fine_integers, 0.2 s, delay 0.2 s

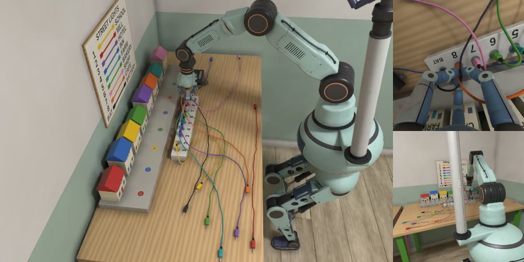R 554 -129 828, 2 0 -100, 76 64 1, 0, tips 0 -7 144, 7 4 144, -8 4 144. Base. Camera 329 1078 1790, 11 -71 -69, -99 -13 -2
55365,-12871,82846,13180,28348,56,28,0,-742,14450,724,420,14444,-765,398,14426,0,0,0

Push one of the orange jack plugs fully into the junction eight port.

55257,-12918,82950,13210,28409,33,0,0,-1147,14356,726,423,14252,-717,449,14232,9,3,2
